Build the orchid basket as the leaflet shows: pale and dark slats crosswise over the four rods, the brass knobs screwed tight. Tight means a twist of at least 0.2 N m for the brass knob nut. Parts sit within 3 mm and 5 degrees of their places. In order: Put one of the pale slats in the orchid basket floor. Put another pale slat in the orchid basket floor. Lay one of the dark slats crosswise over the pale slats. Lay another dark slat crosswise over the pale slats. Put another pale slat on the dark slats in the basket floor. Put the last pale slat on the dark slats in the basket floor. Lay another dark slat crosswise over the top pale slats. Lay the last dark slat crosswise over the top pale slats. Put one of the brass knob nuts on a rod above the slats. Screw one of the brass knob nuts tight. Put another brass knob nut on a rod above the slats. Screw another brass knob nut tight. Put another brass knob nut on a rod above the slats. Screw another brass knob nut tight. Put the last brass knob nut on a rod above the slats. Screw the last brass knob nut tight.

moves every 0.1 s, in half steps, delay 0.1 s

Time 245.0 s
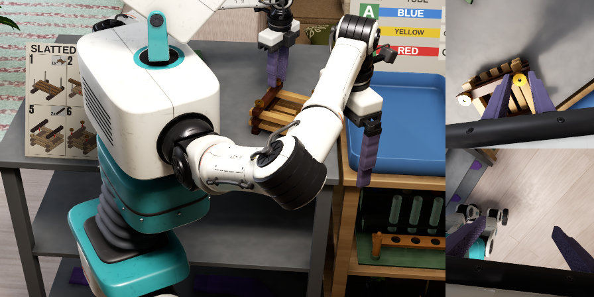C537 R556712526500600500545500411128e524665461 L540779703500600500566500575034e465715699

hold
hold
hold
hold
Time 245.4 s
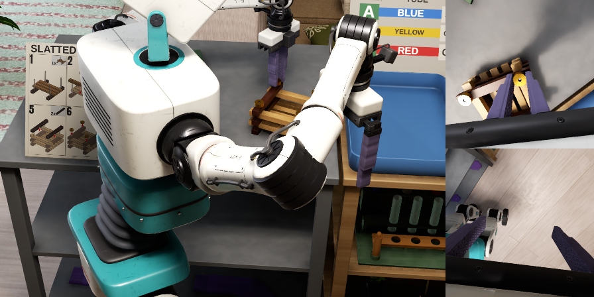C537 R556712526500600500545500411128e524665461 L540779703500600500566500575023e465715699

hold
L500500500500546500500
L500500500500590500500
L500500500500606500500
L500500500500608500500
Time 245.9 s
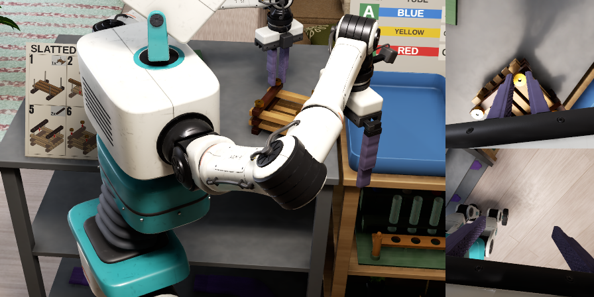C537 R556712526500600500545500411128e524665461 L540779703500600500591500541023e465715699

L500500500500608500500
L500500500500608500500
L500500500500608500500
L500500500500608500500
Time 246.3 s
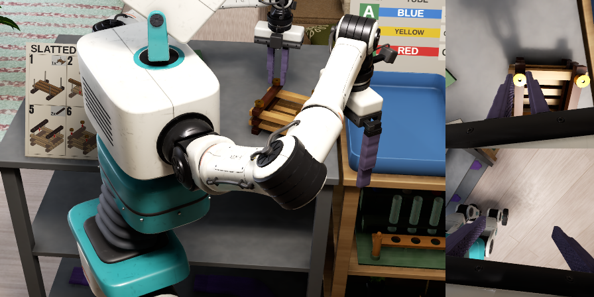C537 R556712526500600500545500411128e524665461 L540779703500600500592500462023e465714699

L500500500500608500500
L500500500500608500500
L500500500500608500500
L500500500500608500500
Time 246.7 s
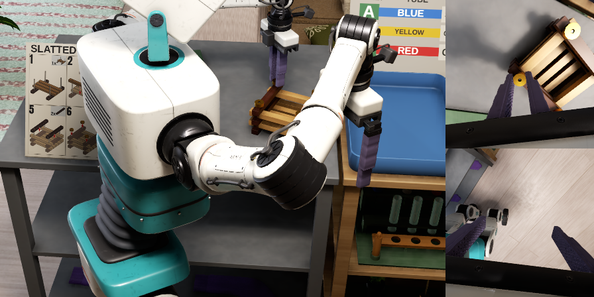C537 R556712526500600500545500411128e524665461 L540779703500600500536500407023e465714699

L500500500500608500500e497490501
L500500500500608500500
L500500500500608500500
L500500500500608500500
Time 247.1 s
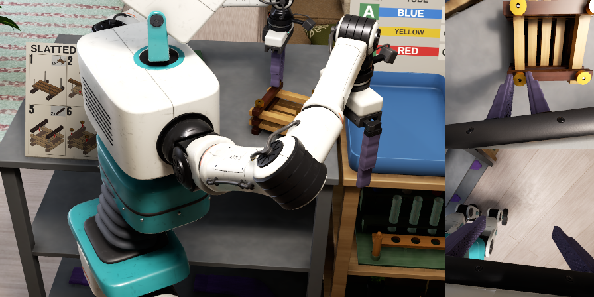C537 R556712526500600500545500411128e524665461 L540779703500600500457500410023e465712699

L500500500500608500500
L500500500500608500500
L500500500500608500500
L500500500500608500500
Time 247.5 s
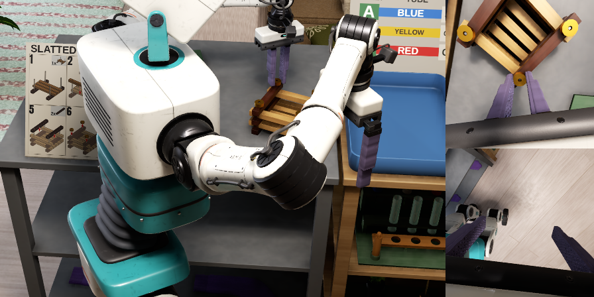C537 R556712526500600500545500411128e524665461 L540779703500600500405500469023e465712699

L500500500500608500500
L500500500500606500500
L500500500500606500500
L500500500500608500500
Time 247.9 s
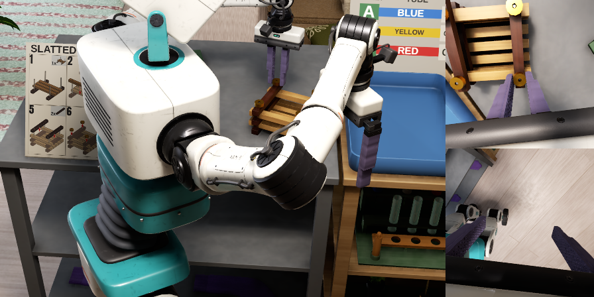C537 R556712526500600500545500411128e524665461 L540779703500600500412500547023e465712699

L500500500500608500500
L500500500500600500510
L500500500500564500500
hold
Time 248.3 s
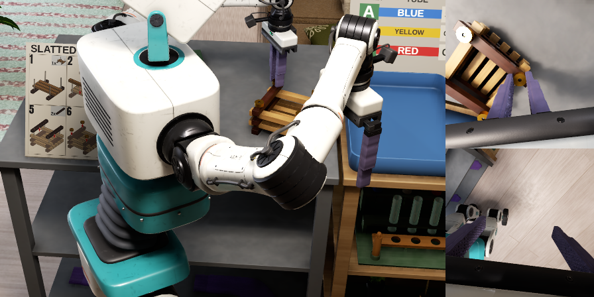C537 R556712526500600500545500411128e524665461 L540779703500600500468500595023e465712699

hold
L500500500500500500500
hold
L500500500500492500500
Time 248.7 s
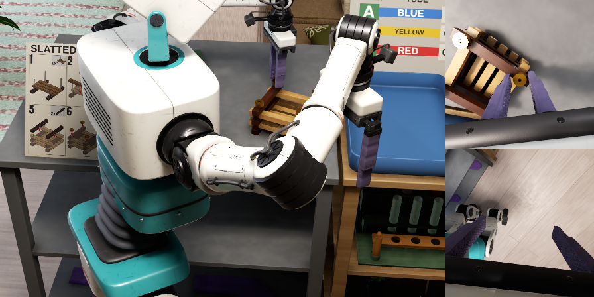C537 R556712526500600500545500411128e524665461 L540779703500600500472500596033e465712699

L500500500500456500500
L500500500500418500500
L500500500500400500500e500498500
L500500500498396499500
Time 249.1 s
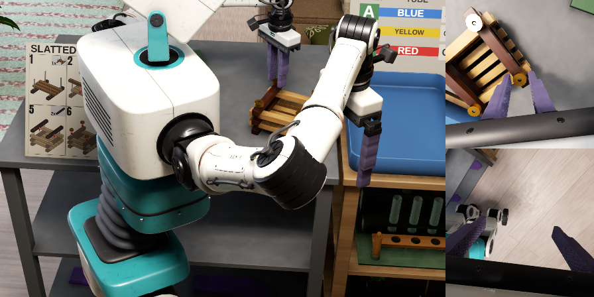C537 R556712526500600500545500411128e524665461 L540779703500600500436500577033e465712699

L500500500498396499500
L500500500500396500500
L500500500500396500500
L500500500500396500500
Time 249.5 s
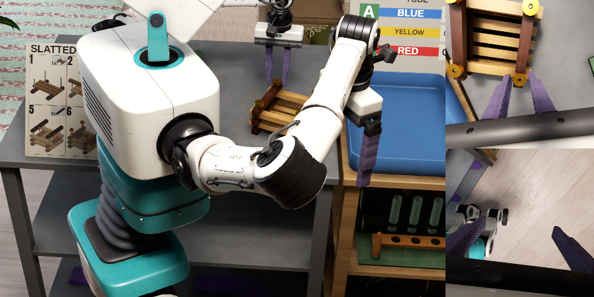C537 R556712526500600500545500411128e524665461 L540779703500600500400500509033e465712699

L500500500500396500500
L500500500500396500500
L500500500500396500500e502494501
L500500500500396500500
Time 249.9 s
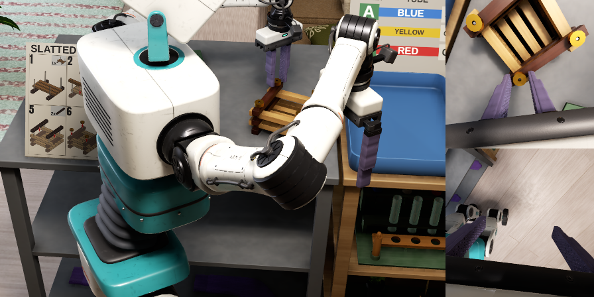C537 R556712526500600500545500411128e524665461 L540779703500600500423500436033e465713699

L500500500500396500500
L500500500500396500500
L500500500500396500500
L500500500500396500500
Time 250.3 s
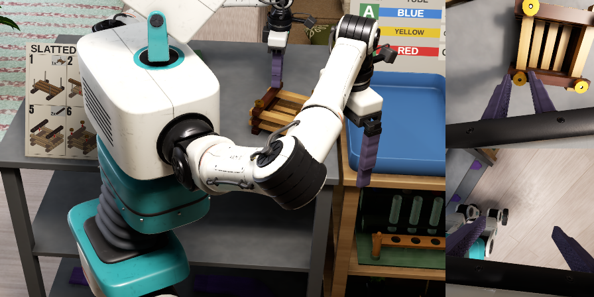C537 R556712526500600500545500411128e524665461 L540779703500600500491500400033e465712699

L500500500500396500500
L500500500500396500500
L500500500500396500500
L500500500500396500500
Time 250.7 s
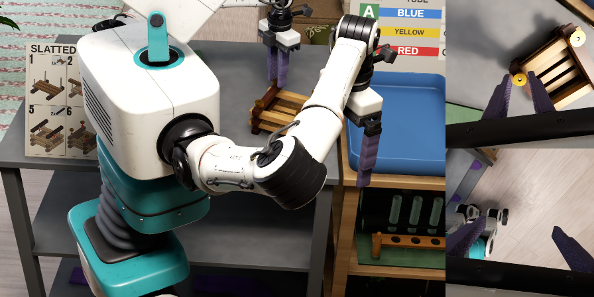C537 R556712526500600500545500411128e524665461 L540779703500600500564500423033e465713699

L500500500500396500500
L500500500500396500500
L500500500500394500500
L500500500500394500500
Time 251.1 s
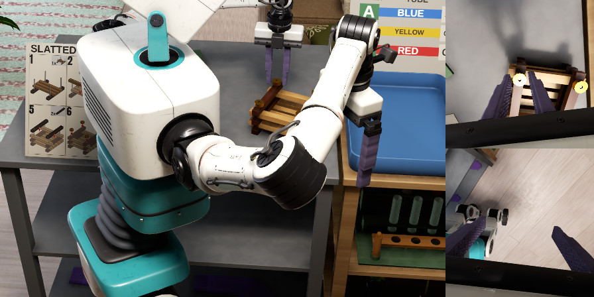C537 R556712526500600500545500411128e524665461 L540779703500600500600500491033e465714699

L500500500499396502500
L500500500499396502500
L500500500500396500500e502496501
L500500500500404500500
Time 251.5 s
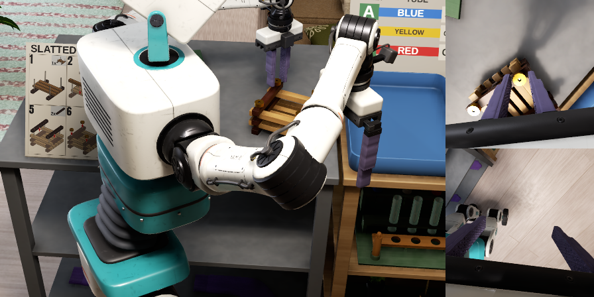C537 R556712526500600500545500411128e524665461 L540779703500600500576500565033e465715699

L500500500500440500500
L500502500500478500500
L500500500
L500498500500500500467
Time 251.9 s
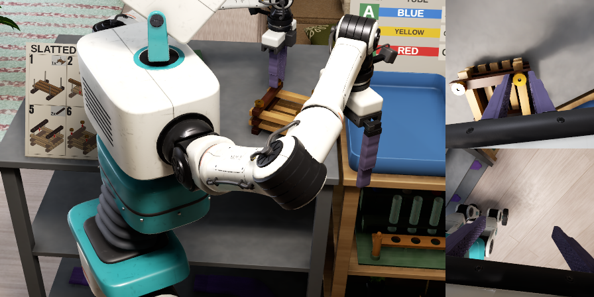C537 R556712526500600500545500411128e524665461 L540779703500600500547500588033e465715699

hold
hold
hold
hold
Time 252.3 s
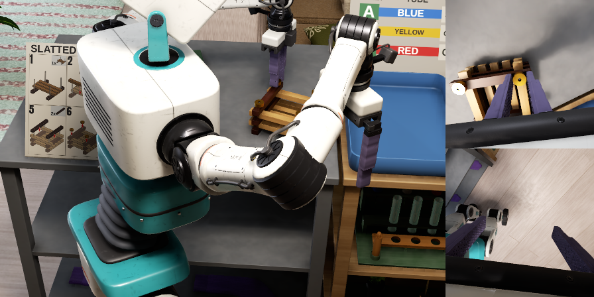C537 R556712526500600500545500411128e524665461 L540779703500600500548500588024e465715699

hold
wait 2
L500500500500544500500
L500500500500588500500
L500500500500604500500
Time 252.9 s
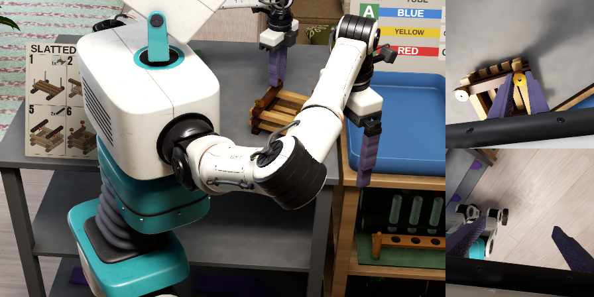C537 R556712526500600500545500411128e524665461 L540779703500600500566500575023e465715699

L500500500500604500500
L500500500500604500500
L500500500500604500500
L500500500500604500500
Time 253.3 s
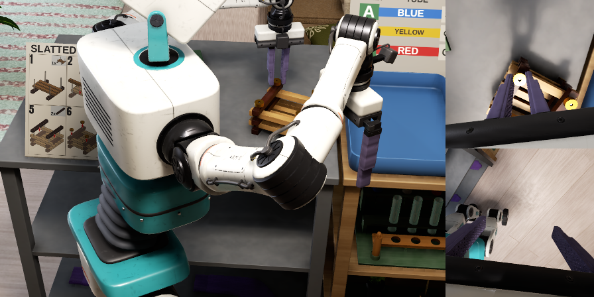C537 R556712526500600500545500411128e524665461 L540779703500600500600500507023e465714699

L500500500500604500500
L500500500500604500500
L500500500500604500500
L500500500500604500500
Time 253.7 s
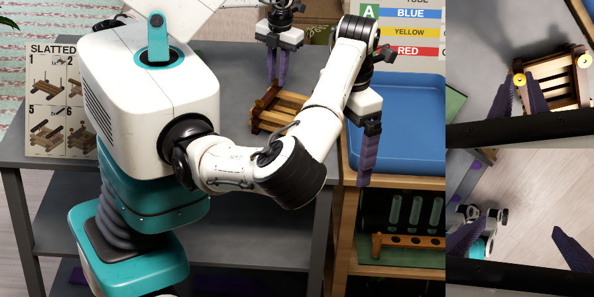C537 R556712526500600500545500411128e524665461 L540779703500600500575500434023e465714699

L500500500500604500500
L500500500500606500500
L500500500500606500500
L500500500500604500500
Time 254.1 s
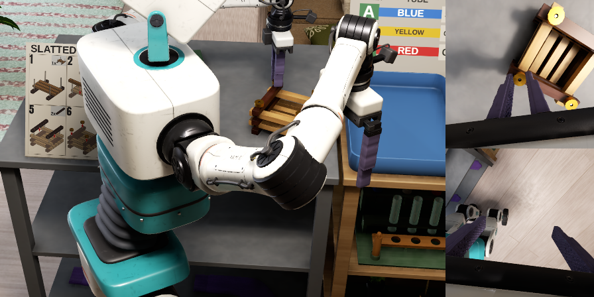C537 R556712526500600500545500411128e524665461 L540779703500600500496500400023e465713699

L500500500500604500500
L500500500500604500500
L500500500500604500500
L500500500500604500500e497492501
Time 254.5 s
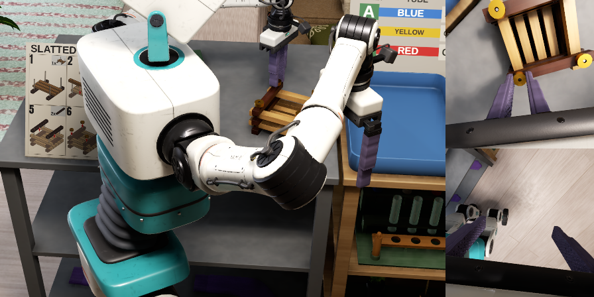C537 R556712526500600500545500411128e524665461 L540779703500600500434500425023e465713699

L500500500500604500500
L500500500500604500500
L500500500500604500500
L500500500500604500500
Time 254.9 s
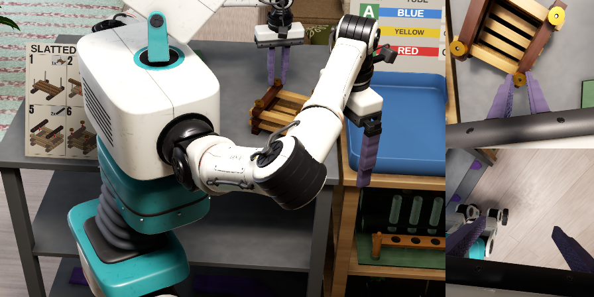C537 R556712526500600500545500411128e524665461 L540779703500600500400500493023e465712699

L500502500500604500500
L500500500500604500500
L500500500500606500500
L500500500500606500500
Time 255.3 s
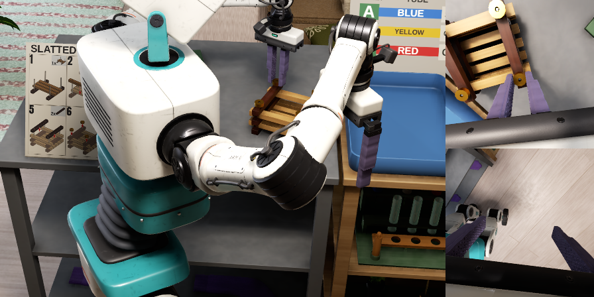C537 R556712526500600500545500411128e524665461 L540779703500600500425500566023e465712699

L500500500500596500510
L500500500500560500500
L500500500500522500500
hold
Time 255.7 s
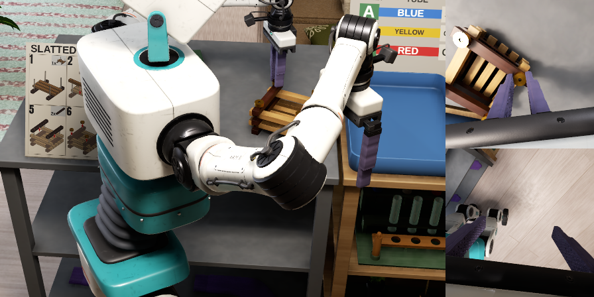C537 R556712526500600500545500411128e524665461 L540779703500600500472500596025e465712699

hold
hold
L500502500500492500500
L500502500500456500500
L500500500500418500500
